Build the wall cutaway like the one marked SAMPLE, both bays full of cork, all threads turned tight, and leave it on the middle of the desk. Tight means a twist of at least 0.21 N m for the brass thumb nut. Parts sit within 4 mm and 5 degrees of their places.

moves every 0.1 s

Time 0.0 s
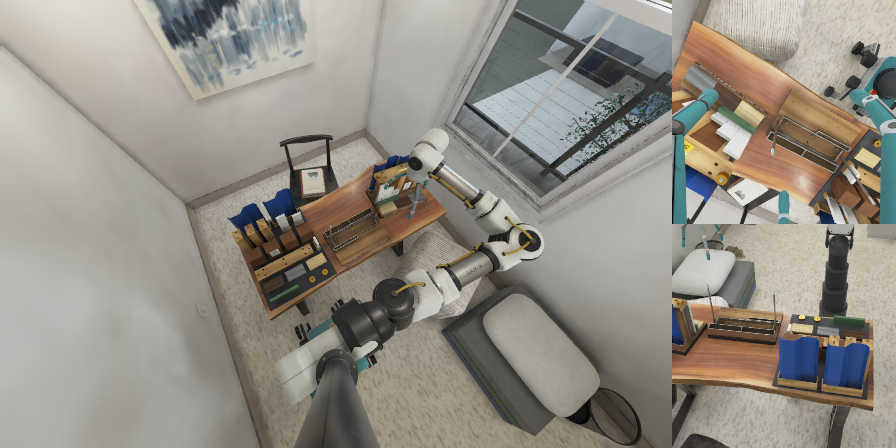C562 R576700384500600500413500450175t500404700i583548700m417548700e624645308

R500499498
hold
Re501495498
R499499499e501490498
Re501484497
Re502482496
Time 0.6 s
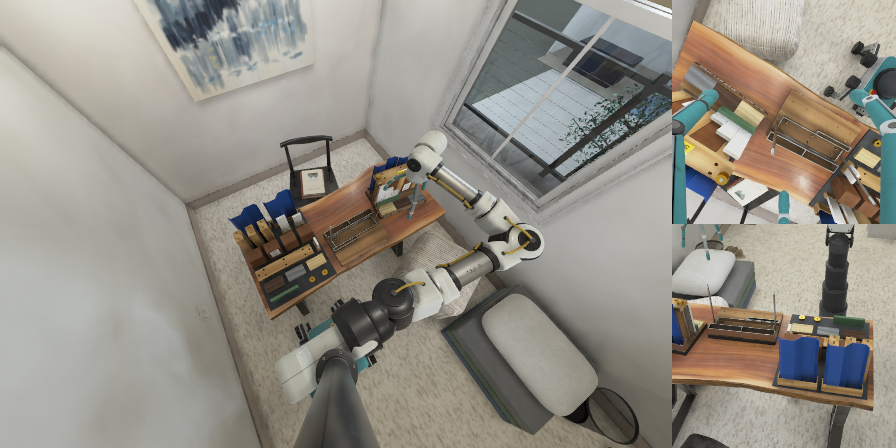C562 R576703385500600500413500450175t500404700i583548700m417548700e624645308

Re502478496
Re502475496
Re502473496
Re501474497
Re501477498
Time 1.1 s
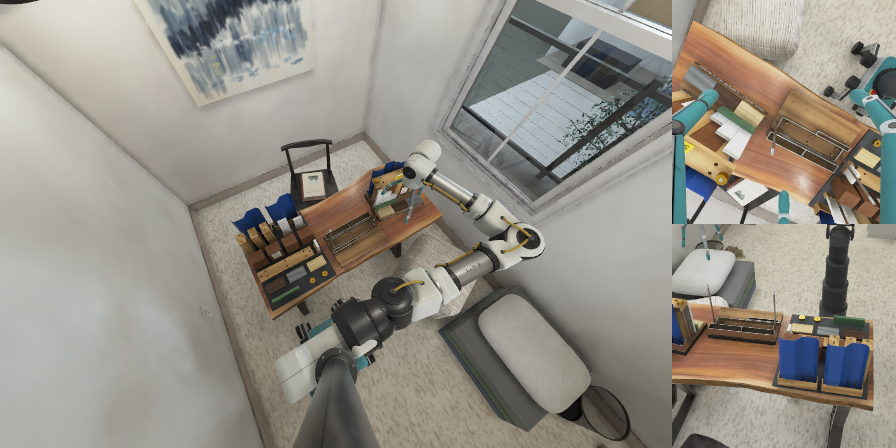C562 R575713386500600500413500450175t500404700i583548700m417548700e624645307

Re501481498
R499498498
R499498498e501491498
hold
hold
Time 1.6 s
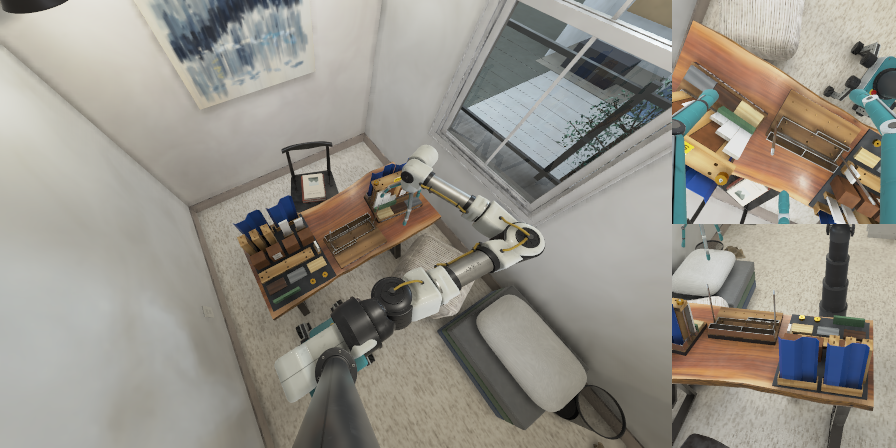C562 R575718386500600500413500450175t500404700i583548700m417548700e624644307

hold
hold
B499501504
B496504517
B491508535
B486512551
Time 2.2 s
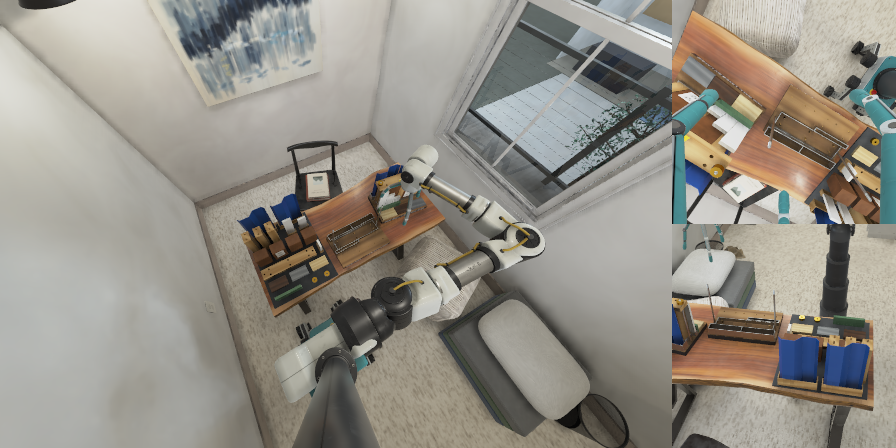C562 R575718385500600500413500450175t500404700i583548700m417548700e622644306

B484514562
B483515567
B483514565
B485513557
B489509544
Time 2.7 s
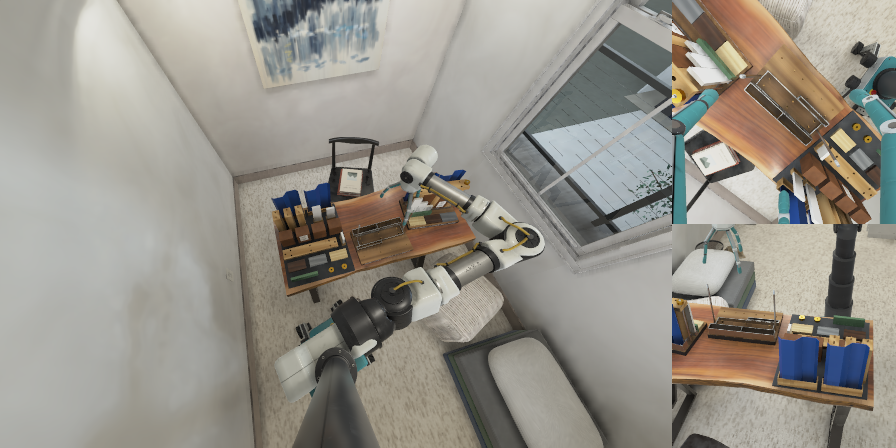C562 R575718385500600500413500450175t500404700i583548700m417548700e625644307

B494505526
hold
hold
hold
hold
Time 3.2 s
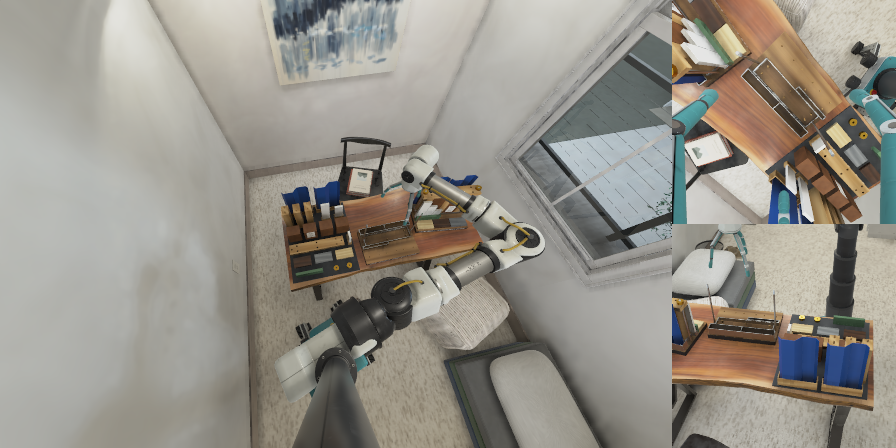C562 R576718386500600500413500450175t500404700i583548700m417548700e624644307

hold
hold
R492505494500501500500t500505500i496498500m504498500
R484514491500503500500t500510500i491495500m509495500
R473527486499509500500t500512500i490494500m510494500
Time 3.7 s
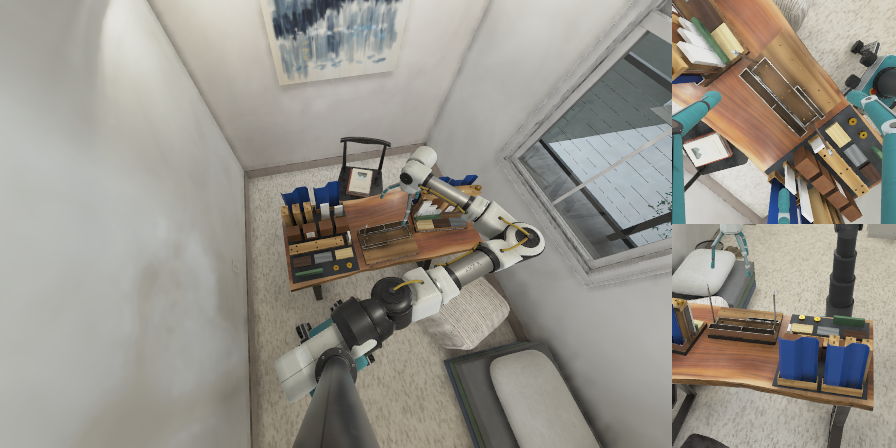C562 R574720385500600500413500451167t500410700i578545700m422545700e624644307

R463536483498517499500t500511500i491495500m509495500
R455545479497527499500t500511500i491495500m509495500
R450549477497535498500t500511500i491495500m509495500
R448553475496541498500t500504501i495497501m505497501
R448553475496545497500t500519501i476486501m524486501
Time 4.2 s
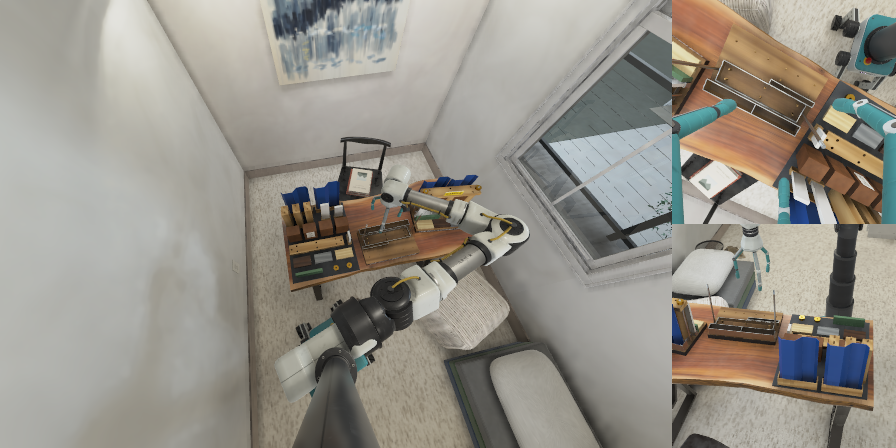C562 R556738377501600496401501487134t500427700i564537700m436537700e620649317

R449554475496548496500t500502499i498499499m502499499
R449554475496551495500t500511500i487492500m513492500
R449554475496552494500t500492499i510506499m490506499
R450555475496552493500i507504499m493504499
R451555474497551493500e468537529
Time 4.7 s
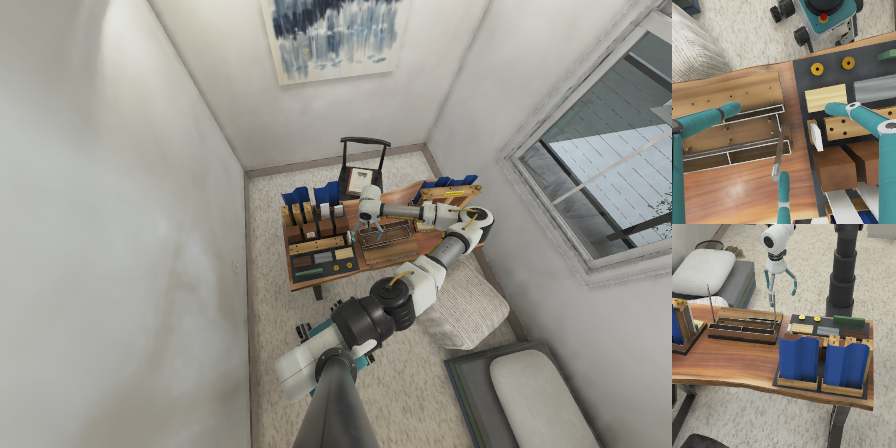C562 R535761367503599487417510555122t500431700i558534700m442533700e609663331

R454555473497549492500e467536526
R457555472498546492500
R461555471498542492500
R467553473499534494500
R474547477499526495500
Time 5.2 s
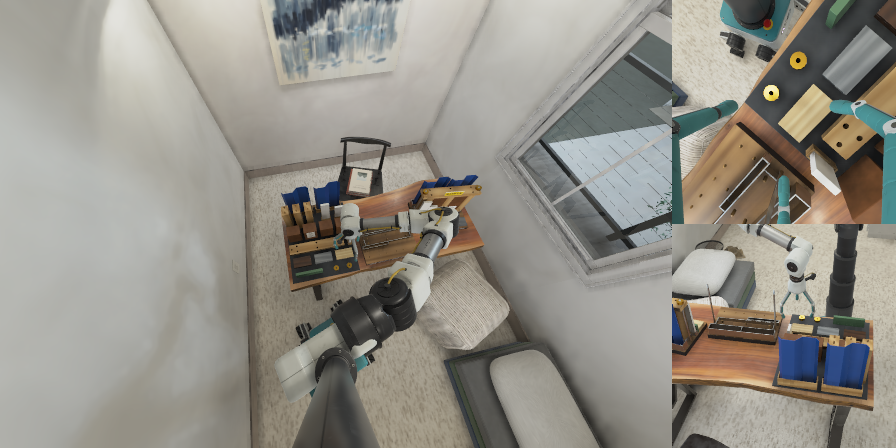C562 R518785355505598481468520593128t500430700i561535699m439535699e595679341

R483539484500515497500
R490529489500508499500
R496518495
hold
hold
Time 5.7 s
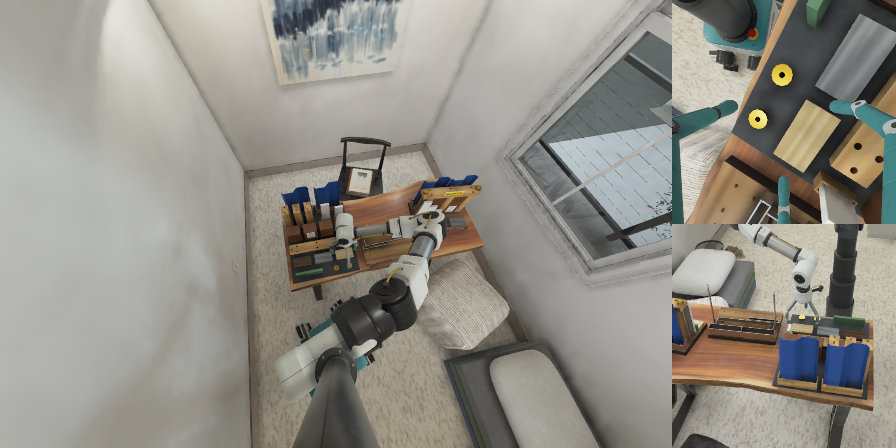C562 R514797351504598480482521596128t500429700i561535699m439535699e590687342

hold
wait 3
R500497498
hold
hold
hold
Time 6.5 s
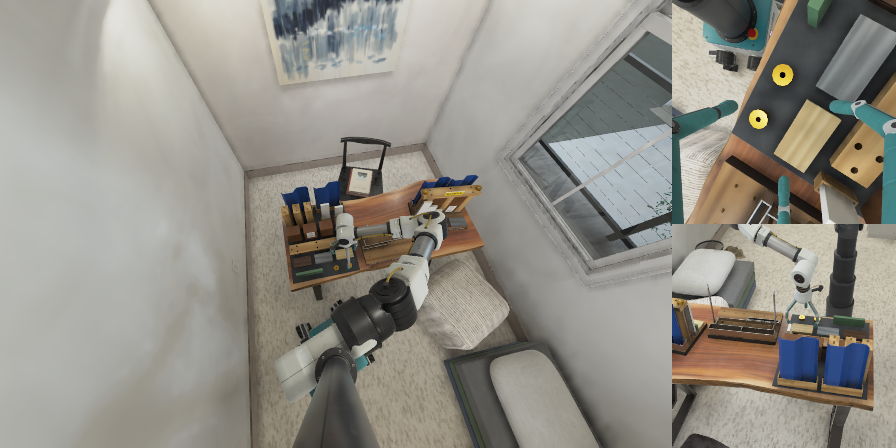C562 R514797351504598480481521596128t500429700i561535699m439535699e590687341

hold
R500507499
R501516499500499500500t500503500i497498500m503499500
R501522498t500508500i493496500m508496500
R500521499t500501500i499499500m502499500
R500514499t500506500i493496500m507495500
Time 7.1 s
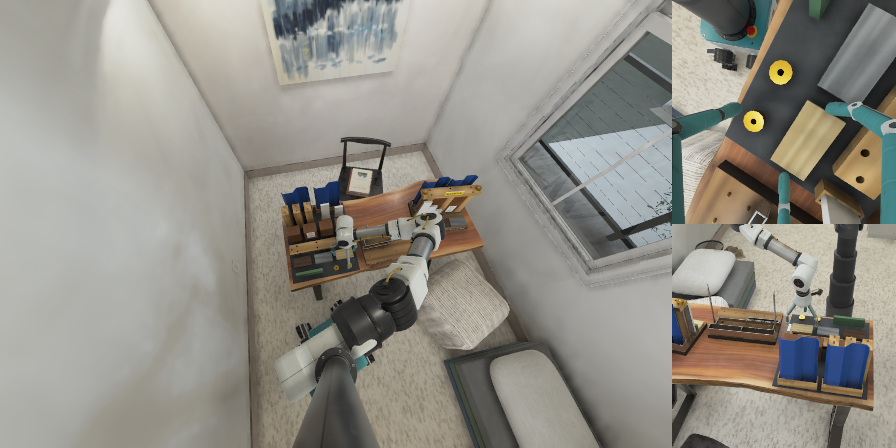C562 R514803351504598479481521596117t500435700i556532699m445532699e589690341

Rt500503500i498499500m502498500
Rt500505500i499500500m505497500
Ri496499500m503499500
Rt500506500i489495500m510495500
Rt500511500i483491500m516492500
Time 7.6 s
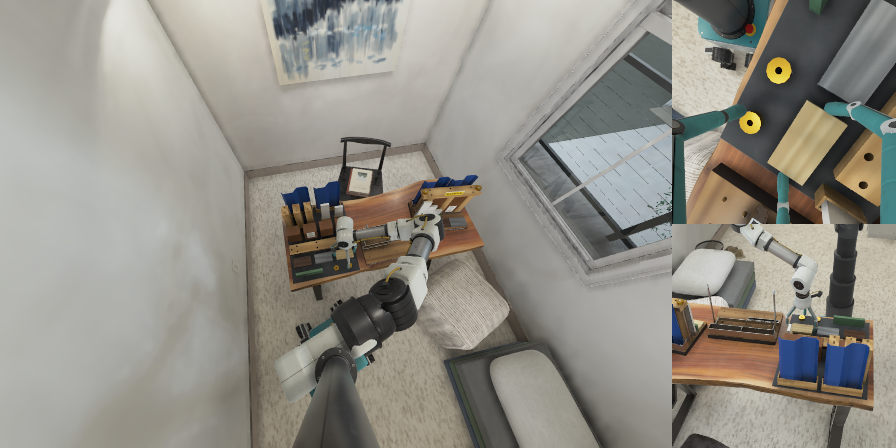C562 R514805351504598480481521596108t500443700i555530699m446529699e588691341

Rt500511500i481490500m519491500
Rt500497500i496501500m504502500
Ri495503500
R499498499t500493500i494504500m504504500
R499495499i493502500m506502500
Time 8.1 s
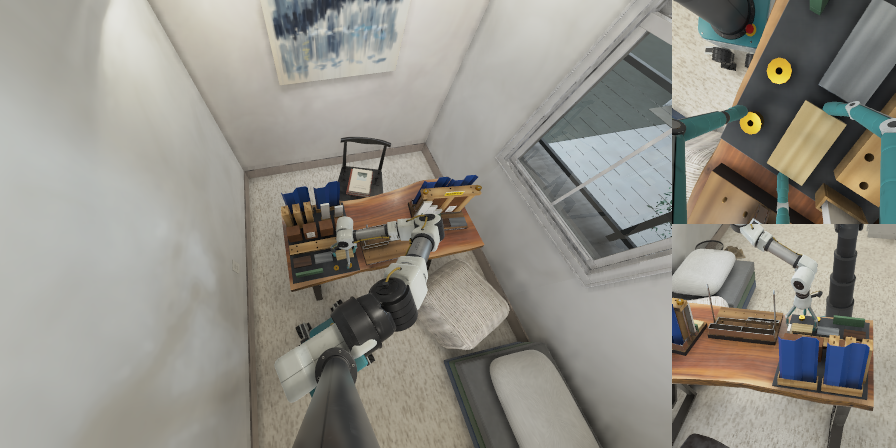C562 R514805351504598480481521596109t500442700i554530699m445530699e588691341

R500490499i492501500m507501500
R502487498m508500501
R505486498i491499501m509499501
R509484497m510498501
R515482497i490498501m511498500
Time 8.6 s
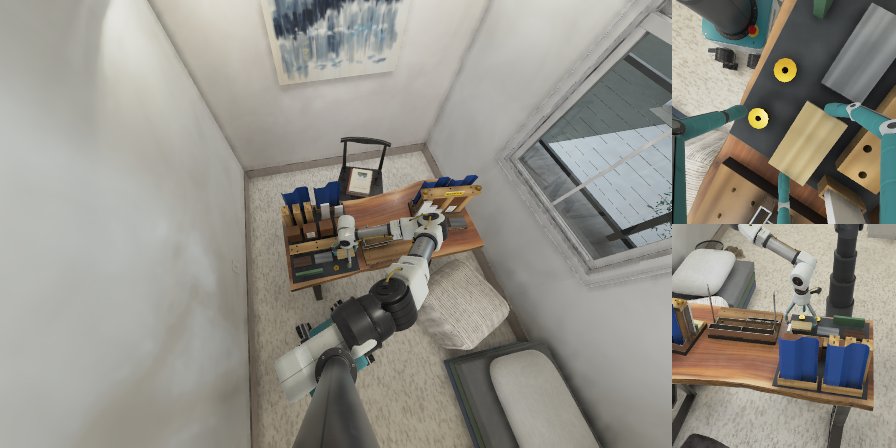C562 R516800351504598480481521596110t500442700i554532700m446531700e591688341

R526477496i489497500m511498500
R538475494i488497500m512497500
R550477493500499499500i487496500
R559483491499499499500m513497500
R564491492499498499500i486496500
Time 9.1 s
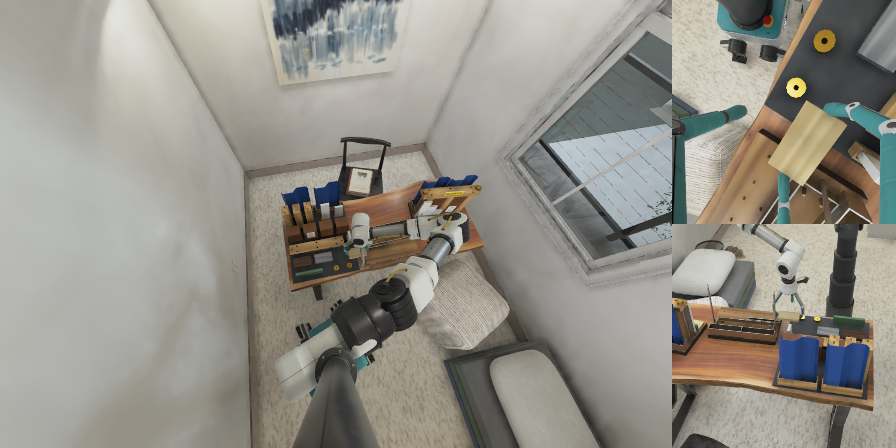C562 R534792349505598480480521596109t500442700i554531700m446531700e603677335

R566498493m514496499
R559504493i485496499m515496499
R549508495i484496499m515496499
R533512496m516496499
R520515498i483496500
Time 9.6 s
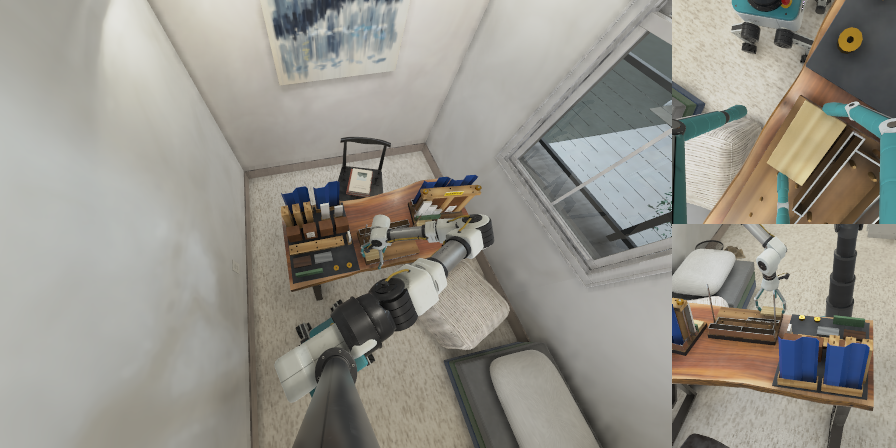C562 R555795347505598479479522595108t500442700i554529699m446529699e613665326

R509512498m518497500
Ri482497499m518497500
R500501499500499500500i481497499m519497500
hold
Ri480497499m520497500
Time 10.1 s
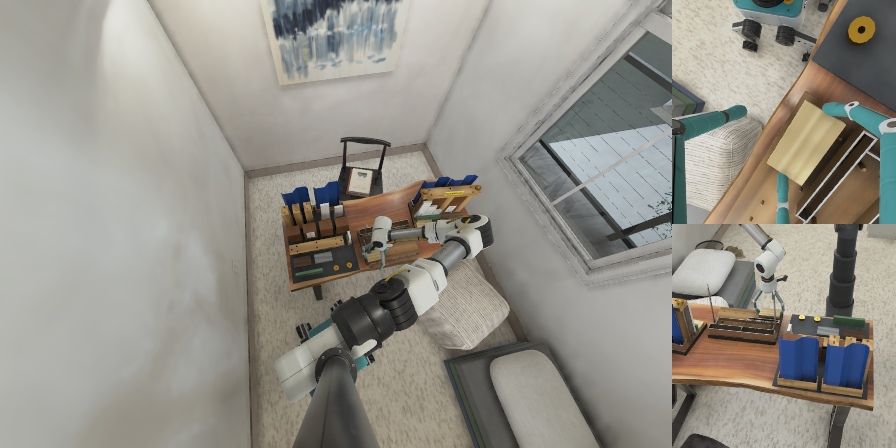C562 R557797347505598479478522595108t500442700i553529699m446529699e613666326

Rm521497500
R499500499500501500500i479497499m522497500
R499503500500502499500
R498507500i478497499m523496499
R499510500m524496499
R499508499t500494500i483501500m518499500
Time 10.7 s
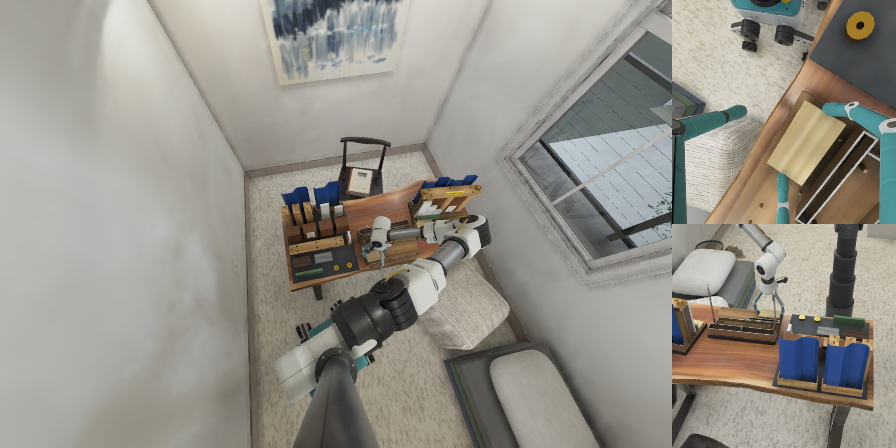C562 R556799347506597478480522595108t500442700i553529699m446530699e612668327

R500504497t500488500i488504501m513503501
R500500496t500490500i490505501m512504501
Ri491505501m511503501
Ri492504501m510502501
Ri493503501m509501501
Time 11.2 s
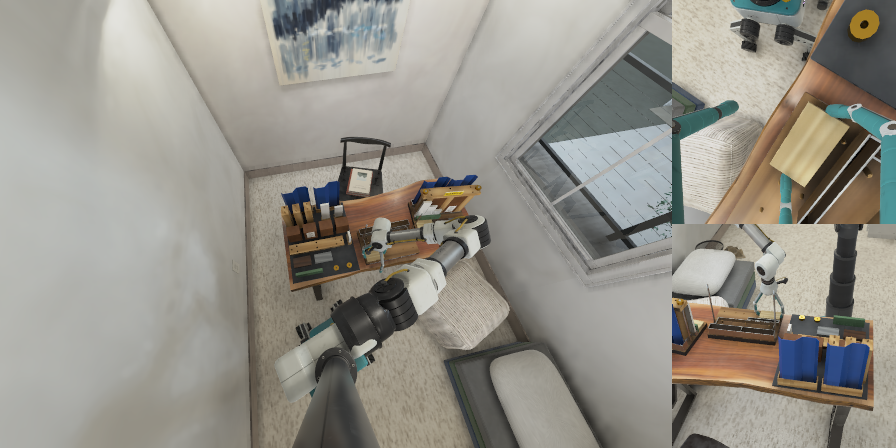C562 R557800346506598479480522595120t500430700i554535700m445535700e612668327

Ri495502501m507501501
Ri496502501m506500501
Ri497502501m505500500
Ri498502501m504500500
Ri499502500m503500500
Ri500502500m502500500
Ri501501500m501500500
Ri502501500m500500499
Ri503501500m499500499
Ri504501500m498500500
Ri505501500m497500500
Ri506501499m496500500
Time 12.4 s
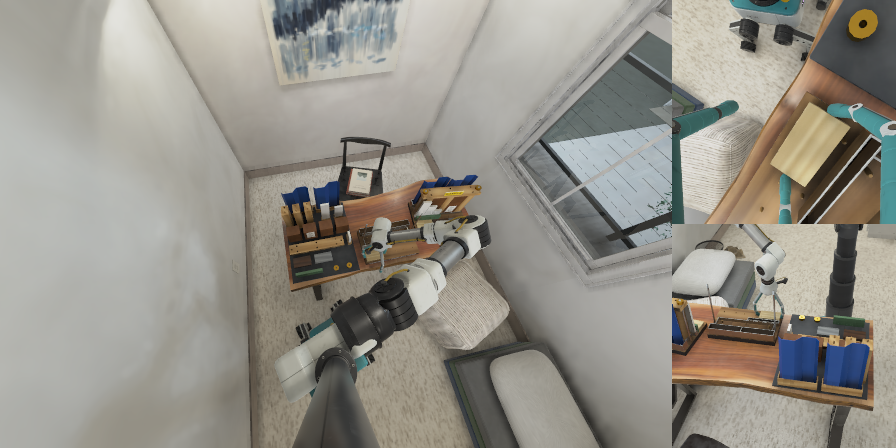C562 R557800347505598479480522596123t500430700i556535700m442535700e612668327

Ri507501499
Ri507501499
hold
Ri505500500
R499495499i499499500
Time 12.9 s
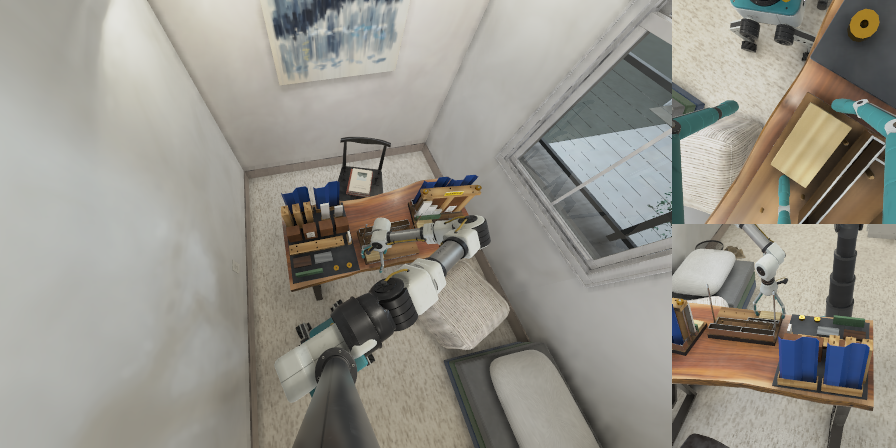C562 R557801346506598479480522595129t500430700i564536699m440535700e612669327

R499488499i497499501
R496482499
R490480498i498500500
R481481498i500500499m499500500
R468484498
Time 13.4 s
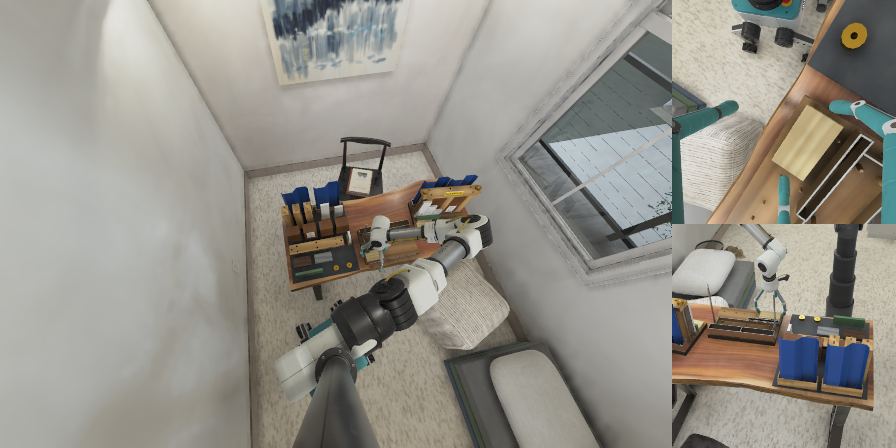C562 R554795346506598479480522595127t500430700i560535699m440535700e612666327

R453488498i501500500e485515515
R439492498501501500500e476524522
R429495497
R423498497
R422500497500500501500
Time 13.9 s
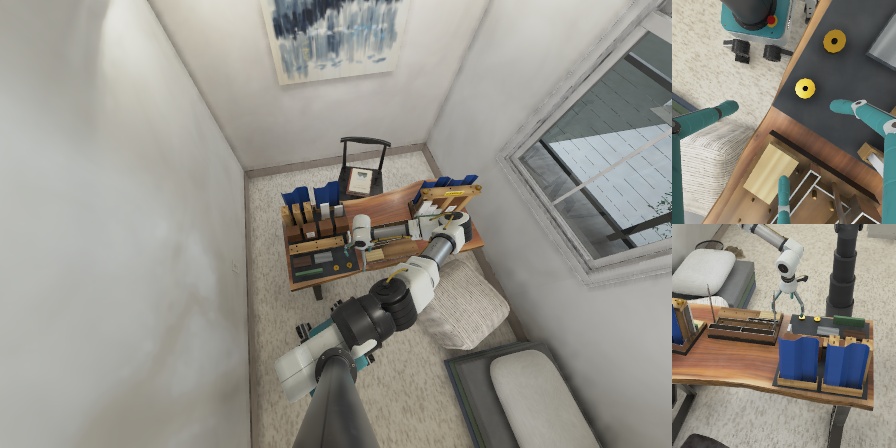C562 R530792346506598479481522596128t500430700i561535699m439535700e602677335

R421501497
R422502497
R423504496
R429506497501501501500e445529518
R438510497e451524513
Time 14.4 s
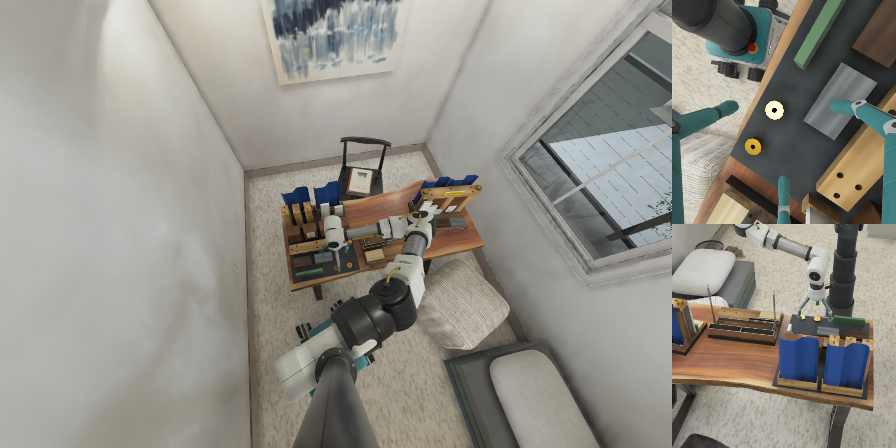C562 R498793345505598479481522596128t500430700i561535699m439535700e580693346

R452514498
R468517498
R482516498
hold
hold
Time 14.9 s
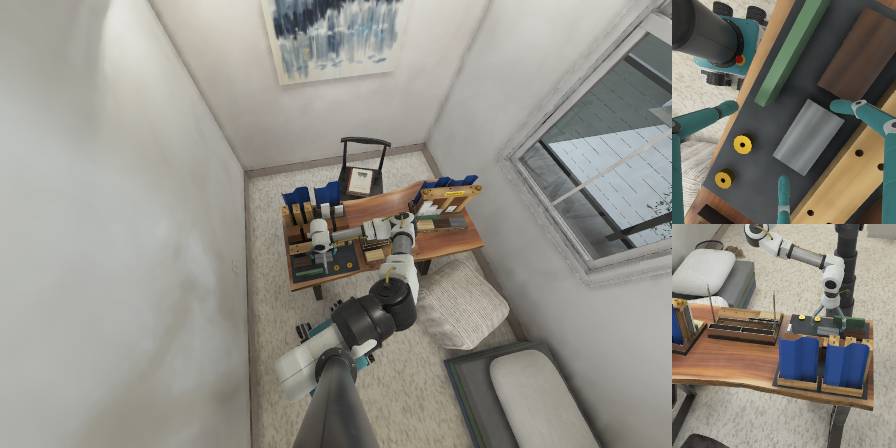C562 R485800345504598479481521596128t500430700i561535699m439535700e568700348

hold
hold
R500505499
R500510499t500502500i497499500m502499500
R500513498t500508500i492496500m507496500
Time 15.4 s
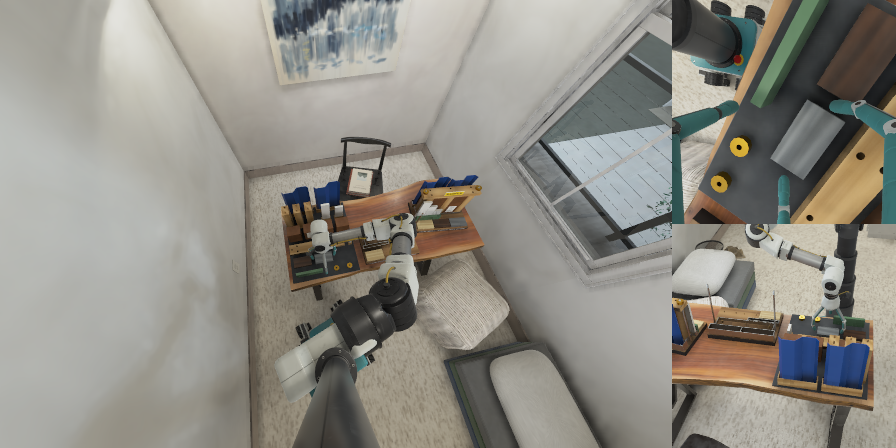C562 R485802345504598479481521596125t500431700i560534699m440534700e567700347

R500512499t500505500i498499500m501499500
Rt500505500i493496501m506497500
R499503499t500509500i486492500m513493500
Rt500514500i481489500m519489500
hold
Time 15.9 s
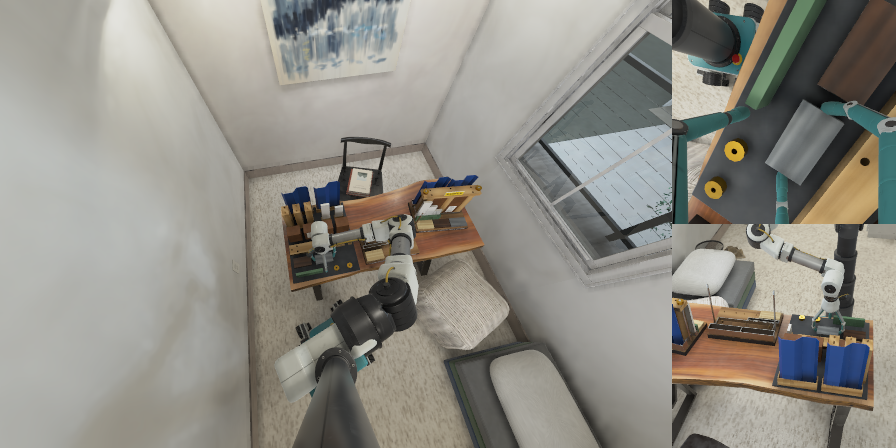C562 R485805345504598479481521596102t500448700i554526700m446527700e567702347

Rt500496500i497502500m504501500
Ri496504500m505504500
R501497499i495505500
R505489499i494503500m507503500
R513481500i493501500
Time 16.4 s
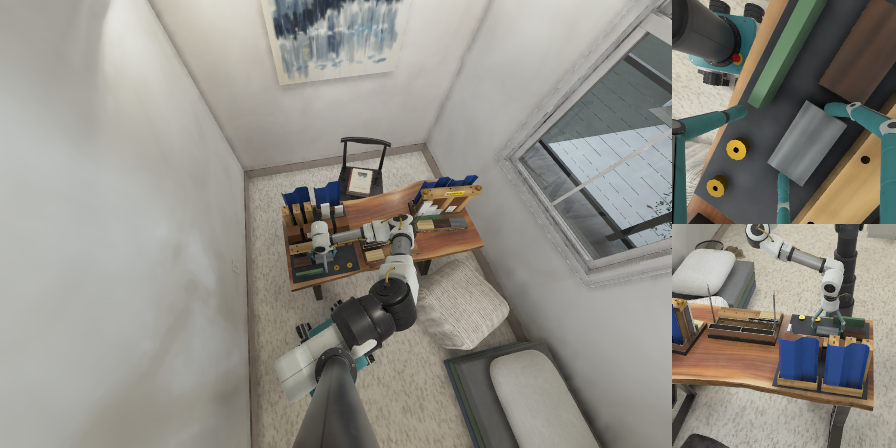C562 R486804345504598480481521596110t500442700i555532699m446531700e567701347

R529476501i492500500m508500500
R547477502i491499500m509499499
R565480503i491498500m510498499
R576483504i490497500e563460483
R582485505i489497500m511497500e564454479
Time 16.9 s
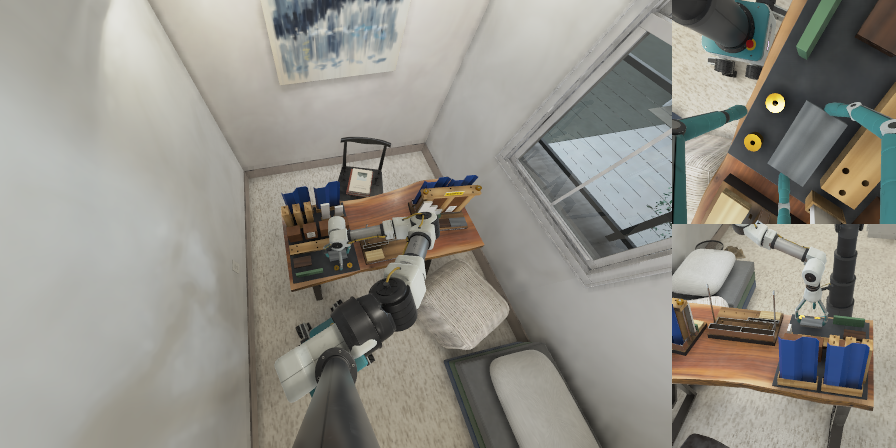C562 R508795347504598480481521596110t500442700i555531699m446531699e585691343

R584487505i488497500
R583489505i487496500m512497500
R582491504m513496501
R581492505i486496500
R581494507i485496500m514496501
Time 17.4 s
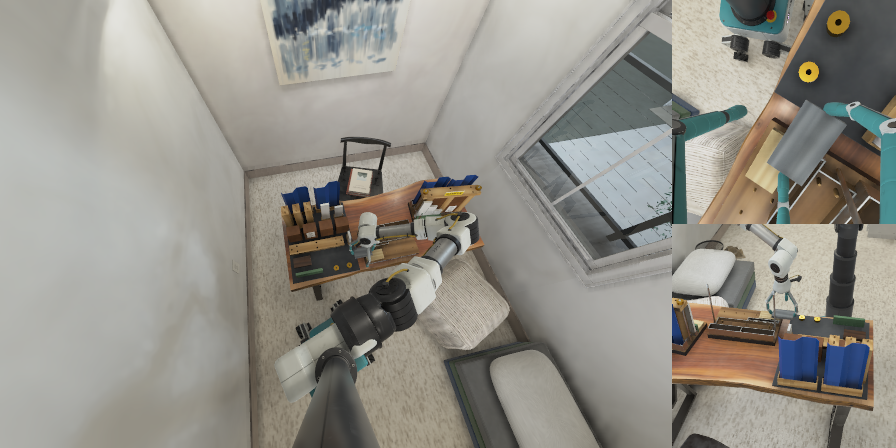C562 R542792349504598480481521596109t500442700i554530699m446530699e607672332

R582496509501500499500m514497500
R583498511i484496500m515497500
R584498512i483496500m516497500
R584499512i483496499
R584500512i482496499m517496499
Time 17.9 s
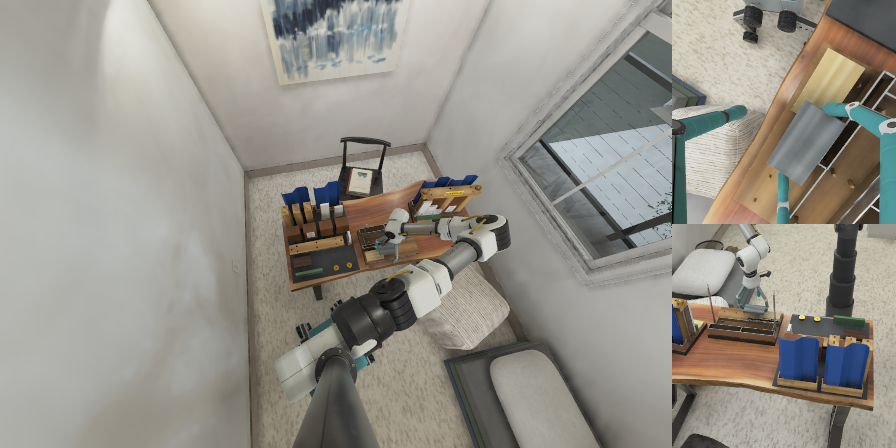C562 R577791354504598480481520596108t500442700i554529699m446530700e617656321

R581502512i481496499m518496499
R572505510
R560508509i481496499m519497499
R542513505i480496499m520497499
R526515503
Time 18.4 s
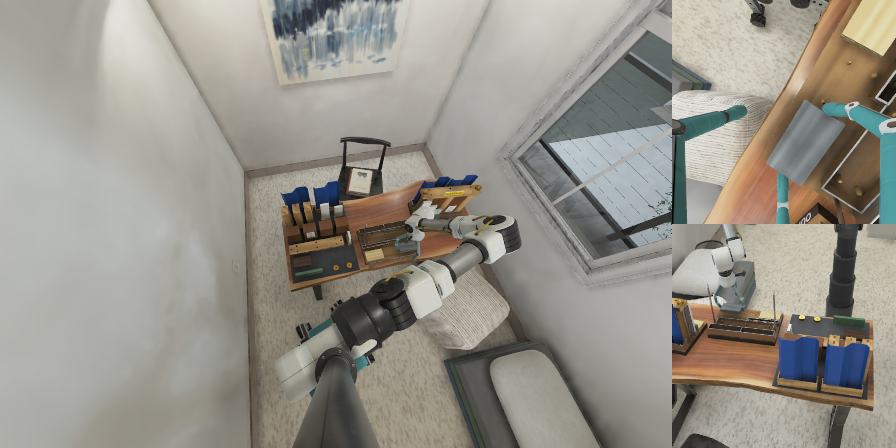C562 R603795358504598480481520596108t500442700i553529699m446529699e619651317

R511512501i479496499m521496499
Rm522496499
Ri478496499m523496499
R500499498
Ri477496499m524496499
hold
Ri476496499m525496499
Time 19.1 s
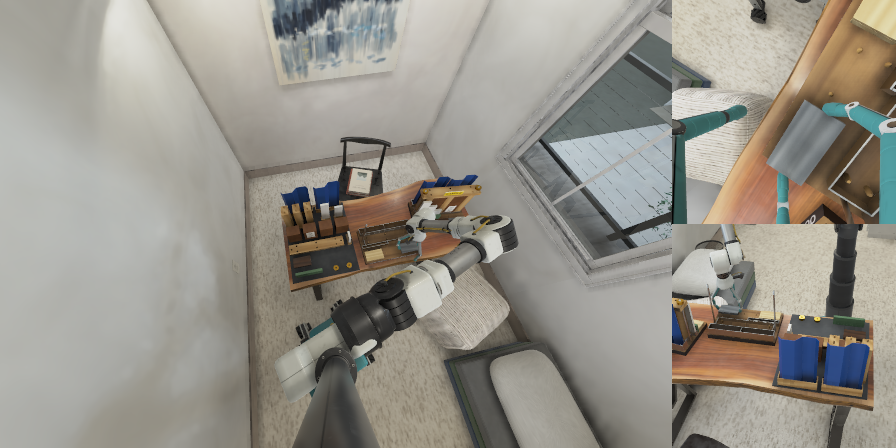C562 R605798359504598480481520596108t500442700i553529699m446529699e619653318

R499499498i475496499m526496499
R500502498499500500500
R500506498499499499500i474496499m527496499
R500509498m528496498
R500508498t500495500i478499500m524499499
R500504497500500500500t500489500i484503501m518502501
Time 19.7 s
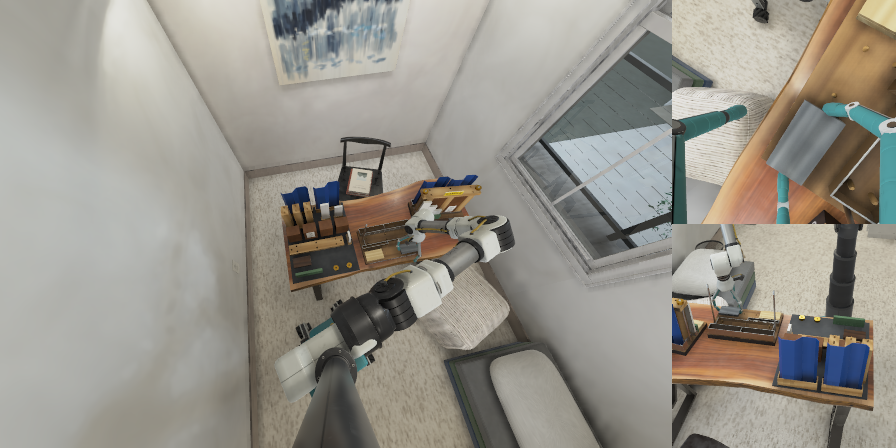C562 R606801358505598479481521596109t500440700i554530699m446530699e618655319

R500500496t500490500i485504501m516503501
Ri486504502m515503501
Ri488503502m513502501
R499500499i489503501m512501500
Ri490503501m511500501
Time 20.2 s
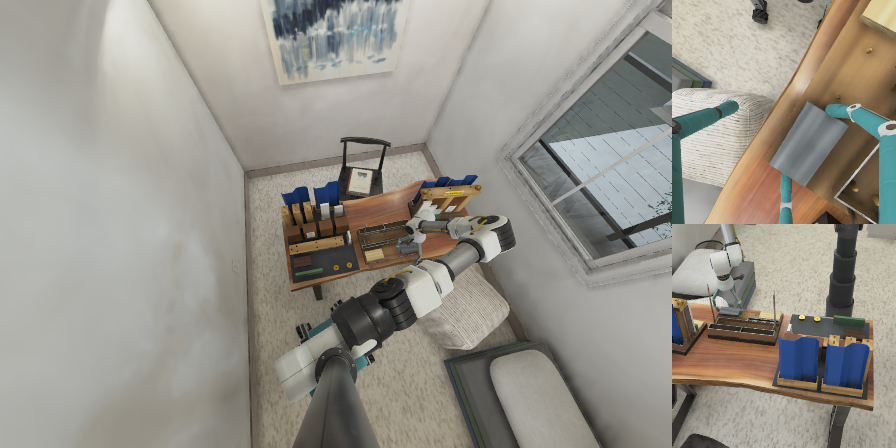C562 R606800358504598480480521596119t500431700i554534700m446535700e618655319

Ri492502500m510500500
Ri493502500m508500500
Ri494502500m507500500
Ri495502501m506499500
Ri496503501m504499500
Ri497503501m503499500
Ri499503500m502499500
Ri500502500m501499500
Ri501502500m500499500
Ri502502500m499499500
Ri503502500m498499500
Ri504502500m497500500
Ri504502500m496500500
Ri505502500
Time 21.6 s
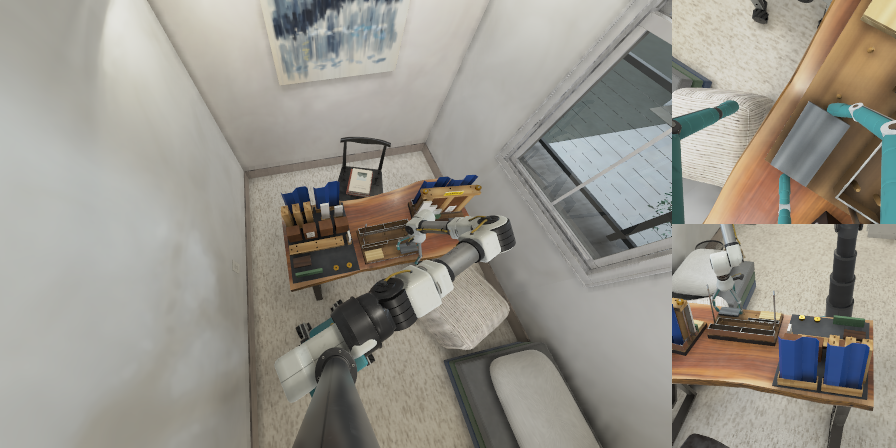C562 R606801358504598480480521596123t500431700i556535700m442534700e618655319

Ri505502500
R498497499i506502500
R498491499i506502500
R495486499i506502499m499501499
R491482498
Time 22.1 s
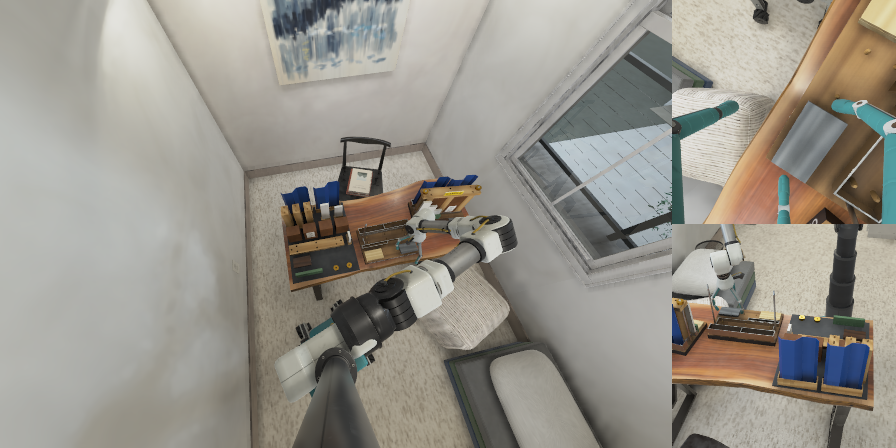C562 R605798358505598479481521596129t500431700i563537699m440535700e619653318

R482483496500497500500t500505500i495497500m504498500
R473485495500493501500t500511500i489493500m509495500
R458488493500484503500t500511500i489493500m511494500
R442490491500475506500t500511500i490494500m510494500
R429493489500465508500t500500499i498499500m501499500
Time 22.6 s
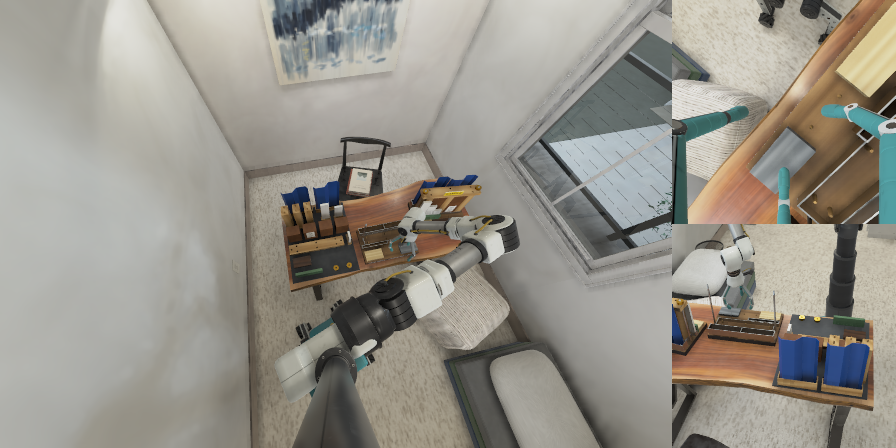C562 R590793356505598480461520590099t500445700i550529699m452528699e619652318

R422495488501459509500t500505499i493496500m506496500
R420497489501454509500t500503500i497498500m503499500
R420498488501451509500t500506500i495497500m504498500
R423499489501449509500t500504500i495497500m504498500
R425499490501449509500t500509499i489494499m511493499e482530520
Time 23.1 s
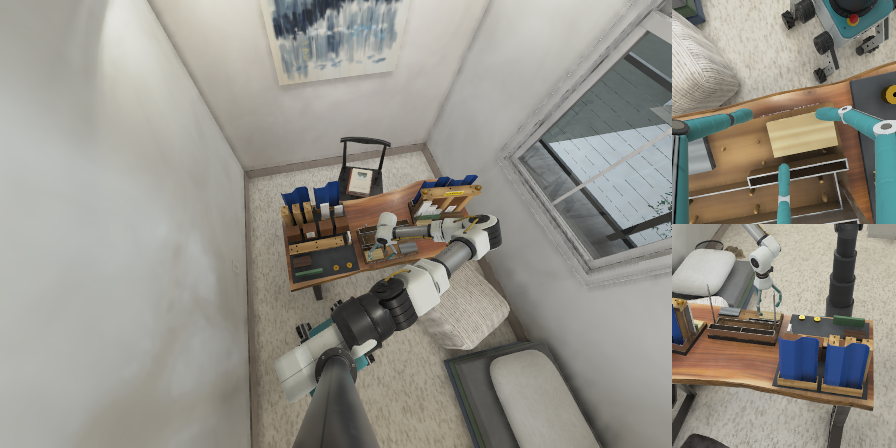C562 R557792352504599485411511545086t500451699i543525699m458525699e615661323

R427500491502448509500t500500501i499500500m500499500e478531522
R427501492502447508500m496502500e475531524
R425501492502445508500i505503501
R422501491502442507500
R419501491503441507500i501500500
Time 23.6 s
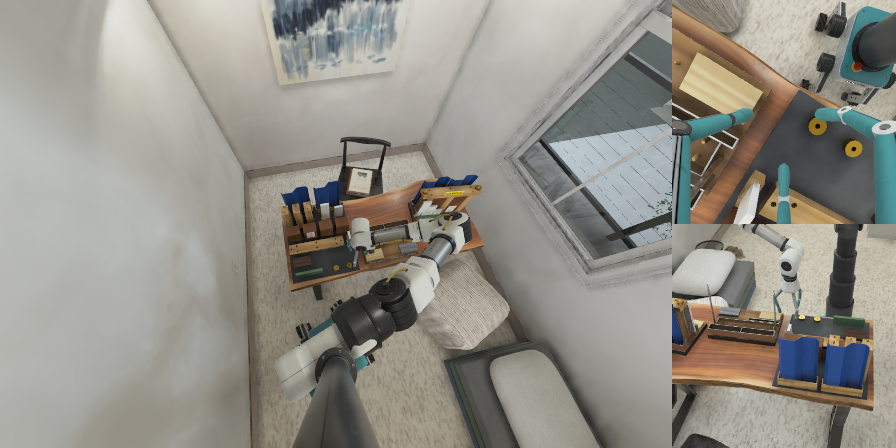C562 R526793350503599490405499468088t500450700i544526700m456525699e604676334

R418502492503441506500
R418502492503442505500
R418502492503443504500e440530528
R418502492503446504500e436525527
R419502492503449503500
